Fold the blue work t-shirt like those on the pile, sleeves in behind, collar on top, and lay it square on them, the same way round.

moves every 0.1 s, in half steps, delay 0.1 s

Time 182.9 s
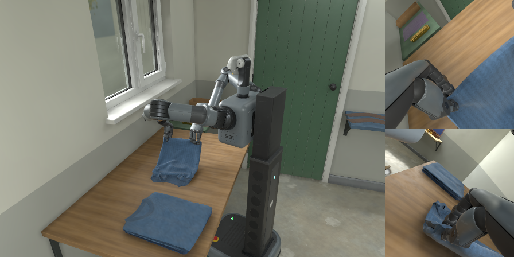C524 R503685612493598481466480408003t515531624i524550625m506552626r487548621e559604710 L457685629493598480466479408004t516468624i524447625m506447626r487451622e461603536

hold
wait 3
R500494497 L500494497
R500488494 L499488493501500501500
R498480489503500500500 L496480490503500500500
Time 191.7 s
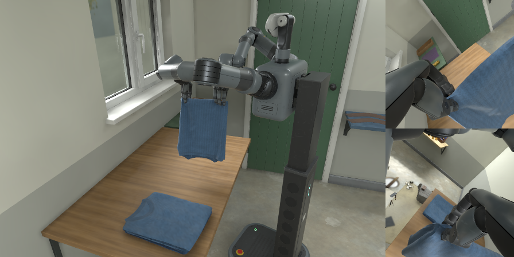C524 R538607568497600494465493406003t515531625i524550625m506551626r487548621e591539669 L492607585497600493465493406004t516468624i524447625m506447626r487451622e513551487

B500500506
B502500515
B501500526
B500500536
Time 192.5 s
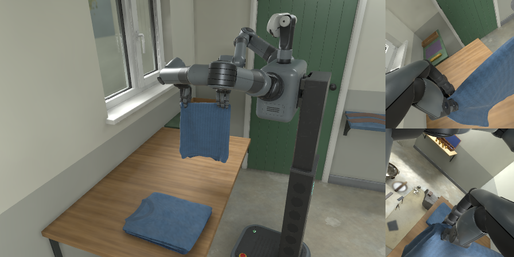C524 R539607556498600493479493402003t516531625i524550625m506551626r487548621e577539663 L491607565498600493479493402004t516468624i524447625m506447626r487450622e527551472

B500500569
B500500574
L504498496 B500500578
B500500580
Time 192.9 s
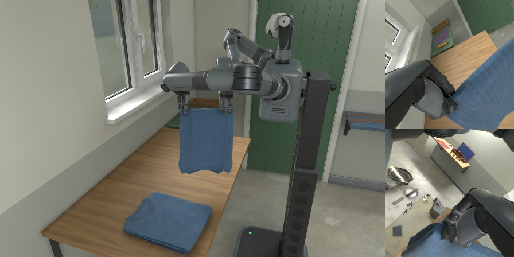C524 R540607541500600493499493400003t516531625i524550625m506551626r487548621e557539652 L492607540500600492500492400004t515467624i524447625m506447626r487450622e547551455

L503498497 B500500581
B500500581
B500500580
B500500578
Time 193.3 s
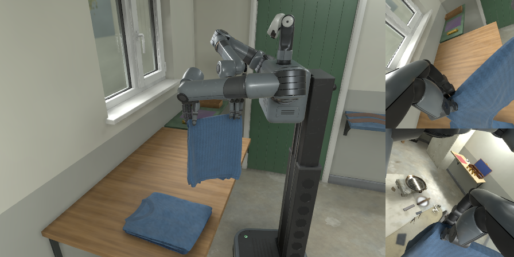C524 R548607522502600493524493403003t517531625i524550625m506551626r487548620e536539635 L501607509502600493524493403004t515467624i524447625m506447626r487450622e575551441

B500500575
B500500570
B500500565
B500500558
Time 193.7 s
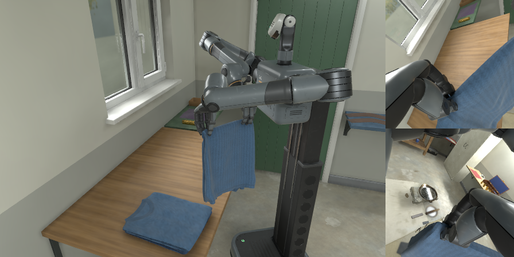C524 R559607507503600494545493411003t517531625i524550625m506551626r487547620e521539614 L516607484503600494545493411004t514467624i524447625m506447626r487450622e603551434

B500500551
B500500543
B500500535
L497500503 B500500526
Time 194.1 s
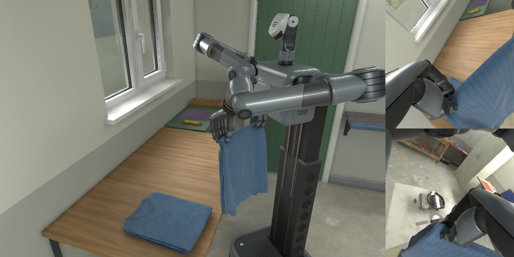C524 R568607498504600495559493419003t517531625i524550625m506551626r487547620e514539598 L529607469504600494559493420004t514467624i524447625m506447626r487450622e624551434

B500500516
R497500503 L497498503 B500500507
L498498504 B505500501
B517500499
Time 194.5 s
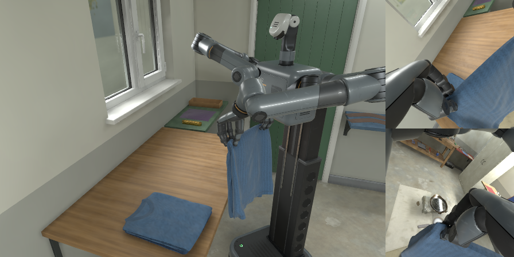C524 R572607496504600495563493423003t517531625i524550625m506551626r487547620e512539592 L535607464504600494563493423004t514467624i524447625m506447626r487450622e631551434

B531500499
B542500500
B551500500
B556500500
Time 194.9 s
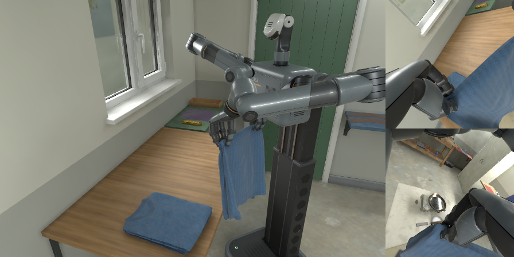C524 R562607492504600494563493423003t517531625i524550625m506551626r487547620e501539588 L525606461504600494563493423004t514467624i524447625m506447626r487450622e620551430

B557500500
B554500500
B548500500
B539500500
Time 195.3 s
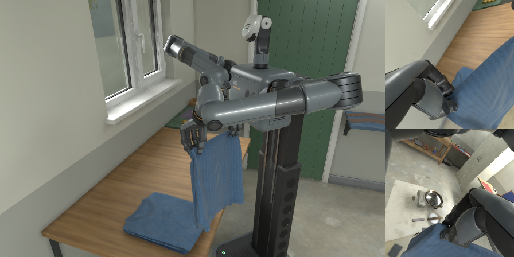C524 R537608481505600495563493423003t517531625i524550625m506551626r487547620e478539578 L500607450505600494563493423004t514467624i524447625m506447626r487450622e597551420

B527500500
B513500500
hold
hold
